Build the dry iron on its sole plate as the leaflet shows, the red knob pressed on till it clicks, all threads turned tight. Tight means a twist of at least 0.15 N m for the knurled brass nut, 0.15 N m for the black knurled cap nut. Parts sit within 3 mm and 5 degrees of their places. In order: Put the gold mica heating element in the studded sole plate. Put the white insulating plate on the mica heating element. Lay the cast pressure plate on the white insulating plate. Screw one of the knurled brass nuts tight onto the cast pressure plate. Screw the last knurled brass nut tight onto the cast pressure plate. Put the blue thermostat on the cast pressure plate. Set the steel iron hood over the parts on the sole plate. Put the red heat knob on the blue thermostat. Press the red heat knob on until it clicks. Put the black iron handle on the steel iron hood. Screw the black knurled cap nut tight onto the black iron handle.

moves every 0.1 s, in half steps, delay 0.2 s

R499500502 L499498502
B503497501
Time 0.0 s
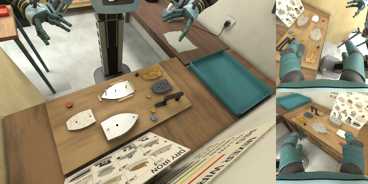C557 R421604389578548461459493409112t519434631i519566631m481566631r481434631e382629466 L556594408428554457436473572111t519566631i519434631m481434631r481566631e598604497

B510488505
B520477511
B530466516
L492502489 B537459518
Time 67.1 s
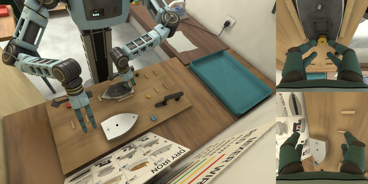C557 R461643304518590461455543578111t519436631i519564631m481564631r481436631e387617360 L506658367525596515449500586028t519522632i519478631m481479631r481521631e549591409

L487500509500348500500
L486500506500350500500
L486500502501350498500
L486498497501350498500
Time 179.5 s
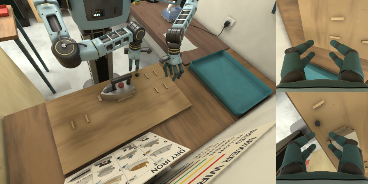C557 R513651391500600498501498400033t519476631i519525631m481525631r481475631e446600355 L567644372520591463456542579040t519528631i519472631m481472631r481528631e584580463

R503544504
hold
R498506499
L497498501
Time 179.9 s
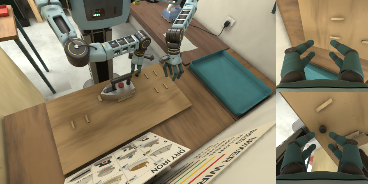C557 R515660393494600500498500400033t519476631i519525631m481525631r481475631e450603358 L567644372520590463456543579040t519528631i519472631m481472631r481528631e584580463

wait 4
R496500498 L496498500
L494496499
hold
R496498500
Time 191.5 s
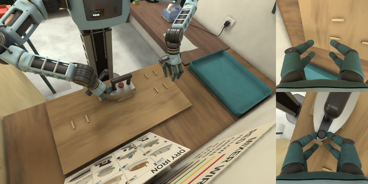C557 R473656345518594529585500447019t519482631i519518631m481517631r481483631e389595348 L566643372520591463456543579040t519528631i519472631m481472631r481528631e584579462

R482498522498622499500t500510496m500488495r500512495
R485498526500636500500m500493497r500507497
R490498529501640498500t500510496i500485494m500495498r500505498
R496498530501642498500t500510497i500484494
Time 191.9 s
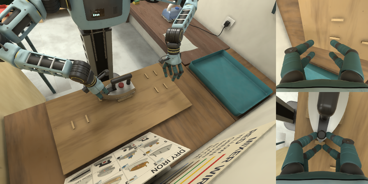C557 R471656347529594516548499413016t519483630i519516631m481506627r481493627e379594352 L566643372520590463456543579040t519528631i519472631m481472631r481528631e584579462

R501498530501640498500
R507498526501628498500
R509498522501610498500t500508498i500488496m500496499r500504499
R506496514501574498500t500503499i500496499m500499500r500501500
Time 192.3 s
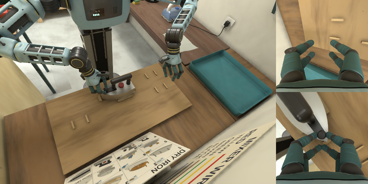C557 R470656350532594489470499405016t519483631i519516631m481506627r481493627e378597354 L566643372520591463456543579040t519528631i519472631m481472631r481528631e584579462

R504498506501536498500t500499500i500501500m500501500r500499500
R496498498500484500500t500497500i500503500m500503500r500497500
R493498492500442500500t500497500m500503500r500497500
R490500484500400500500
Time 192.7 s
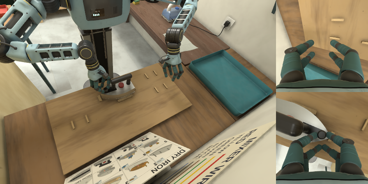C557 R471656352526594478435500424018t518482631i519517631m481507628r481493627e382600353 L567643372520591463456543579040t519528631i519472631m481472631r481528631e584579462

R491500478500374500500t500499500m500506501r500495501
R496500473501360498500i500501500m500508502r500492502
R501498471499356497500i500501500m500509503r500491503
R507498472499354497500i500501500m500507502e542494474
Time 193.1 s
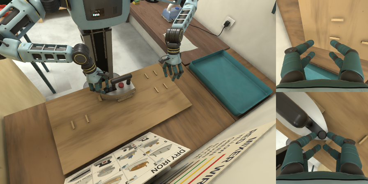C557 R470656350533594495486500401024t518480631i519520631m481512628r481489628e376595354 L566643372520590463456543579040t519528631i519472631m481472631r481528631e584579462

R513498475499354497500t500505500i500496500m500500502r500500502
R516496481501368498500t500503500i500495499m500498500r500502500
R514496489500396500500t500506498i500489497m500491498r500509498
R505498498500462500500t500509496i500485494m500486494r500513494
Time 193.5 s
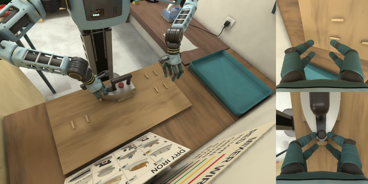C557 R471656346528594519556500417023t518480631i519520631m481518630r481482630e381594351 L566643372520590463456543579040t519528631i519472631m481472631r481528631e584580462

R494498508498530499500t500509496r500513495 L499498502
R486498515498590499500t500511496i500485494m500490496r500510496
R482498522500622500500i500486495
R485498526500636500500
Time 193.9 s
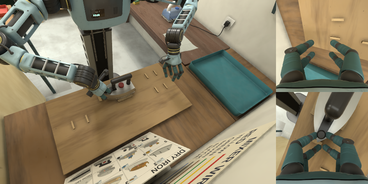C557 R472656345520594528581500441016t518483630i519515630m481507627r481493627e387595348 L567643372520591463456542579040t519528631i519472631m481472631r481528631e584580462

R490498529501640498500
R496498530501642498500
R503498530501640498500
R507498526501630498500e530526490
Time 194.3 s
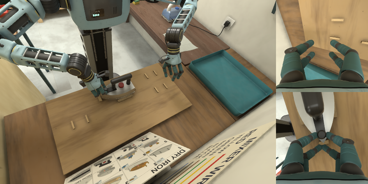C557 R470656348533594506520499402016t518483630i519516631m481506627r481494627e377594353 L566643372520590463456543579040t519528631i519472631m481472631r481528631e584580462

R510498521501612498500t500507498i500488496m500496499r500504499
R508498515501574498500t500502500i500496499m500499500r500501500
R505498507501540498500t500499500i500501500m500501500r500499500
Rt500497500i500503500m500503500r500497500
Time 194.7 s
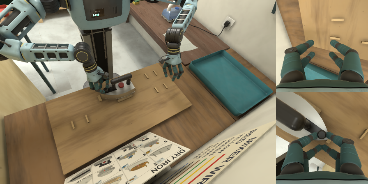C557 R471656352528594481447499415016t518483630i519516631m481506627r481494627e380598353 L566643372520590463456543579040t519528631i519472631m481472631r481528631e584579462

hold
hold
Ri500501500m500506501r500494501
Ri500501500m500508502r500492502
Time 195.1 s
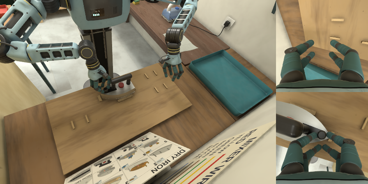C557 R472656352525594477433500426022t518480630i519519631m481509627r481491628e382599352 L567643372520591463456543579040t519528631i519472631m481472631r481528631e584579462

Ri500502500m500509503r500491503
R496498500500484500500t500499500m500507502r500493502
R494498495500456500500m500505502r500495502
R490500488500418500500
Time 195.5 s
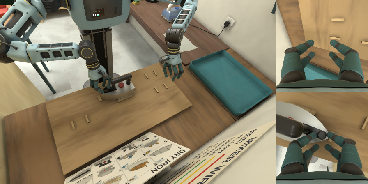C557 R472656352525594477433500426024t518480630i519520631m481517630r481483630e382599352 L567643372520590463456543579040t519528631i519472631m481472631r481528631e584579462

R489500481500386500500m500502501
R490500475500366500500
R496498471499356497500t501500501m500501500r500499500
R504498470499352497500
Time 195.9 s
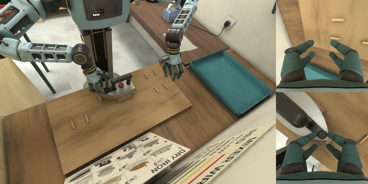C557 R470656350533594495485500401026t518479630i519521631m481520631r481480631e376594354 L566643372520590463456543579040t519528631i519472631m481472631r481528631e584579462

R512498472499352497500
R515498479501360498500t500505500i500495500m500495500r500505500
R516498486500378500500
R511498496500428500500
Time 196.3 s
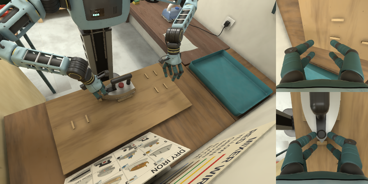C557 R471656345526594522564500423024t519480631i519520631m481520631r481480631e383594350 L566643372520590463456543579040t519528631i519472631m481472631r481528631e584579462

R500498504498496499500t500502499i500498499m500498499r500503499
R489498513500562500500t500506497i500492497m500493497r500507497
R482498518500608500500t500510495i500486494m500487494r500513494e437482524
R482498522500630500500t500510496i500486494m500487495r500512495e434486530
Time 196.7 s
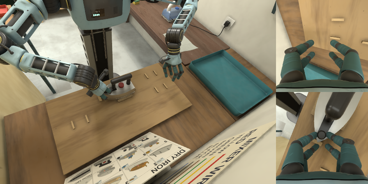C557 R472656345522594526577500436018t519483631i519517631m481515630r481485630e386595349 L567643372520591463456542579040t519528631i519472631m481472631r481528631e584579462

R487498527500638500500t500510497i500484494r500509496e446490527
R493498528500640500500r500505498e466500519
R498498530501642498500i500485494
R504498529501634498500
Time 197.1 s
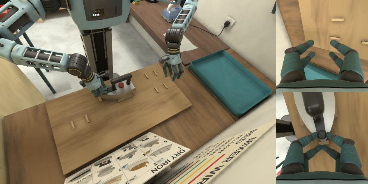C557 R470656349533594503511500401016t519484630i519516630m481506627r481493627e377593353 L567643372520590463456543579040t519528631i519472631m481472631r481528631e584579462

R508498524499622497500
R507496517499594497500t500505498i500492497m500498499r500502499
R505496512498558499500t500499500i500499500m500500499r500500499
R499498502500510500500t500498500i500502500m500502500r500498500
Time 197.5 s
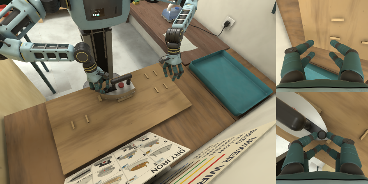C557 R471656352529594482448500415016t519484631i519516630m481506627r481494627e379596353 L567643372520591463456543579040t519528631i519472631m481472631r481528631e584579462

R494498495500462500500t500497500i500504500m500504500r500496500
R491498487500418500500
R489500481500386500500t500498500i500501500
R492500476501366498500m500506502r500495502
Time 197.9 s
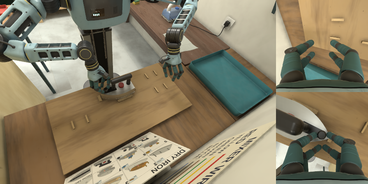C557 R471656352528594481445499417022t519481631i519519631m481509627r481491627e381598352 L567643372520590463456543579040t519528631i519472631m481472631r481528631e584579462

R498498472501358498500i500501500m500508503r500493503
R505498471501354498500m500508503r500492503
R513498475501352498500m500506502r500493502
R515498479501362498500t500504501i500496501m500499502r500500502
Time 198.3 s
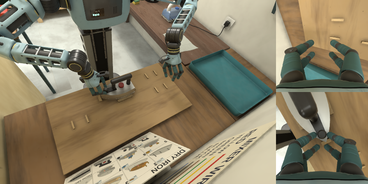C557 R470656348532594509528500404025t519479631i519520631m481516629r481484629e378593353 L566643372520590463456543579040t519528631i519472631m481472631r481528631e584579462

R516496486501378498500t500504500i500496500
R510496494499428497500t500504500i500496500
R498498504498496499500t500502499i500497499m500498499r500502499e504494497
R488498510498562499500t500506498i500492497m500493497r500507497
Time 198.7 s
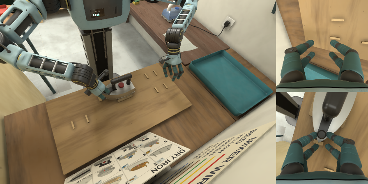C557 R472656345520594528581501441020t519482631i519518631m481516631r481483631e386595349 L567643372520591463456543579040t519528631i519472631m481472631r481528631e584579462

R482498518499608502500t500510496i500486494m500487494r500513494
R484500523500630500500i500486494m500488494
R488498528500638500500t500511496i500484494m500490496r500510496
R492498530501642498500
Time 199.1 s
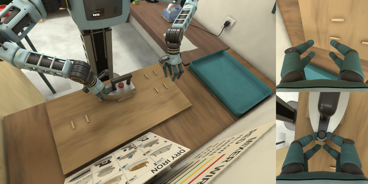C557 R471656347529594516549500413016t519484630i519516630m481506627r481493627e380593351 L566643372520590463456543579040t519528631i519472631m481472631r481528631e584579462

R498498530501642498500
R504498529501636498500
R508498524501622498500
R507498517501592498500t500505498i500492497m500497499r500503499
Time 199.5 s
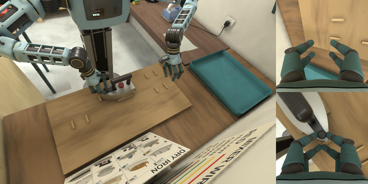C557 R470656350532594493480499402016t519484630i519516630m481506627r481493627e376593354 L567643372520591463456543579040t519528631i519472631m481472631r481528631e584579462

R504498511501556498500t500499500i500499500m500500499r500500499
R502498505t500498500i500502500m500502500r500498500
R501498503500508500500t500497500i500504500m500504500r500496500
R499498502
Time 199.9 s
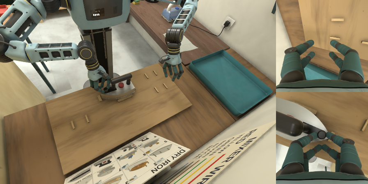C557 R471656352526594478434500425019t518482631i519518631m481507627r481492627e382599352 L567643372520591463456543579040t519528631i519472631m481472631r481528631e584579462

Rt500498500
Rm500507502r500494502
Rm500509503r500492503
R497500501500496500500m500509503r500492503
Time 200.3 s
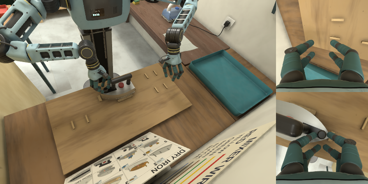C557 R471656352525594477434500425024t518480631i519520631m481511628r481489628e382599352 L567643372520590463456543579040t519528631i519472631m481472631r481528631e584579462

R496500496498470499500r500494502
R494500490499438497500m500504501r500496501
R491500482500402500500
R491500478500376500500
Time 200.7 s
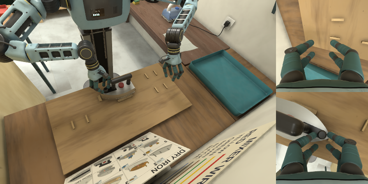C557 R471656352527594479440499420025t518480631i519521631m481519630r481481630e382599352 L567643372520591463456543579040t519528631i519472631m481472631r481528631e584579462

R496498473500360500500
R501498471499354497500e516482486
R507498472499352497500
R513498475499356497500t500504500i500496500m500496500r500504500
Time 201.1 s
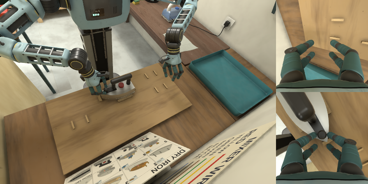C557 R470656348533594506517500401025t518480631i519521631m481520631r481480631e377593353 L566643372520590463456543579040t519528631i519472631m481472631r481528631e584579462

R515498483501370498500
R514498489501398498500m500496500
R505498498500462500500t500501500m500499500
R495498506498530499500t500504499i500493498m500493498r500506498
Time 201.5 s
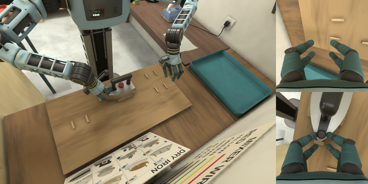C557 R472656345522594526576500435020t518482631i519518631m481518631r481483631e384593349 L567643372520590463456543579040t519528631i519472631m481472631r481528631e584580462

R486498515498588499500t500508497i500487495m500488495r500512495
R483498521500620500500t500510496i500486494m500487494r500513494
R485498526500636500500t500512496i500485494m500489495r500511495
R490498529503640499500m500494498r500506498
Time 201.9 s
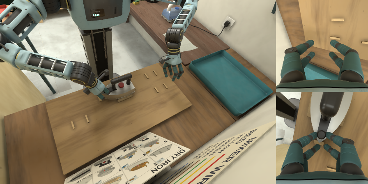C557 R471656346526594522565500424017t518483631i519516630m481510628r481490628e384594349 L567643372520591463456543579040t519528631i519472631m481472631r481528631e584579462

R496498530501642498500t500510497
R503498530501640498500e507514499
R507498526501628498500
R510498521501610498500t500508498i500489496m500496499r500504499
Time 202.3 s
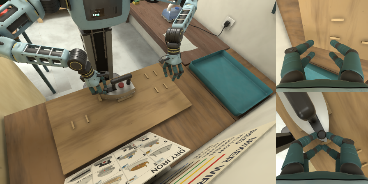C557 R470656349533594496490499401016t518483631i519516630m481506627r481494627e376593353 L566643372520590463456543579040t519528631i519472631m481472631r481528631e584579462

R506498514501574498500t500502499i500496498m500499499r500501499
R504498506501536498500t500499500i500501500m500501500r500499500
R498498499500484500500t500497500i500503500m500503500r500497500
R494498490500442500500t500497500i500503500m500503500r500497500
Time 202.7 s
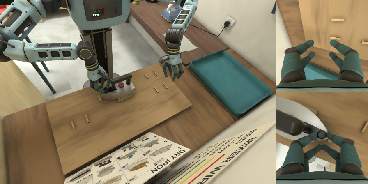C557 R471656352527594478436500423017t518483631i519517631m481507627r481493627e381597352 L567643372520591463456543579040t519528631i519472631m481472631r481528631e584579462

R490500484500400500500
R489500477500376500500t500499500i500501500m500503500r500497500
R494498472498360499500m500507502r500493502
R501498471499356497500i500501500m500509503r500491503
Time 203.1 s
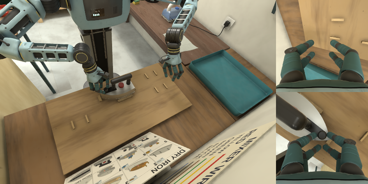C557 R470656350533594492476500403024t518480631i519520631m481510627r481490627e377594353 L566643372520590463456543579040t519528631i519472631m481472631r481528631e584579462

R509498473499352497500t500499500m500508503r500492503
R514498476501356498500t500504500i500496500m500501502r500499502
R515498483501370498500
R514496489501398498500
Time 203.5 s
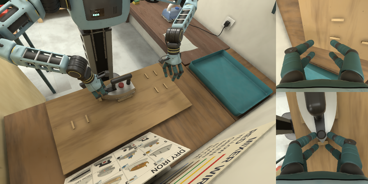C557 R471656346528594519556500417024t518480631i519520631m481518630r481482630e381593350 L566643372520590463456543579040t519528631i519472631m481472631r481528631e584579462

R505498498498462499500t501501499m500498499
R495498506498530499500t500505498i500493497m500493497r500507497e482488504
R486498515497588501500t500509497i500487495m500487495r500512495e445484520
R483498521500620500500t500510497i500487495m500487495r500513495
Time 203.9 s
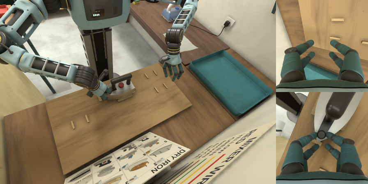C557 R473656345519594529583500444019t519481631i519517631m481515630r481484631e389594347 L567643372520591463456542579040t519528631i519472631m481472631r481528631e584579462

R485498526500636500500t500511496i500486495m500490496r500510496
R490498529501640498500m500494498
R496498530501642498500
R501498530503640499500i500485494
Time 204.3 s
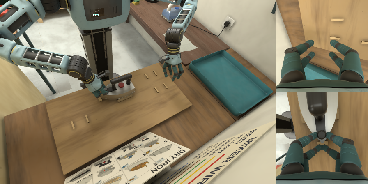C557 R470656348533594506521499402016t518484630i519516630m481506627r481494627e377592352 L566643372520590463456543579040t519528631i519472631m481472631r481528631e584579462

R507498526503628499500
R509498522501610498500t500507498i500488496m500496498r500504498
R506498514499574497500t500502500i500496499m500499500r500501500
R503498508499540497500t500499500i500501500m500501500r500499500
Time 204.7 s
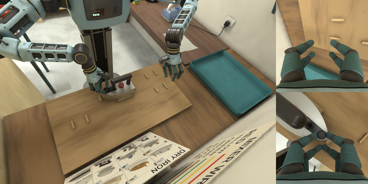C557 R471656351530594485455500411016t518484630i519516630m481506627r481493627e378594353 L567643372520591463456543579040t519528631i519472631m481472631r481528631e584579462

Rt500497500i500503500m500503500r500497500
R499498502500504500500t500497500i500503500m500503500r500497500
Rt500498500
Rt501500500m500507501r500494501
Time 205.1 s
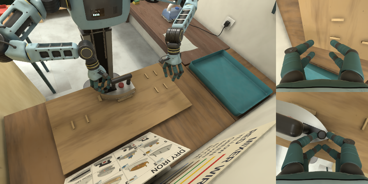C557 R471656352526594477434500425021t518481631i519519631m481508628r481491628e382598352 L567643372520590463456543579040t519528631i519472631m481472631r481528631e584579462

Rt501500500i500501500m500509502r500492502
Rt500499500m500509502r500492502
R498500499500484500500i500501500m500507502r500493502
R495500493502456501500
R491500487502420501500m500503501r500497501
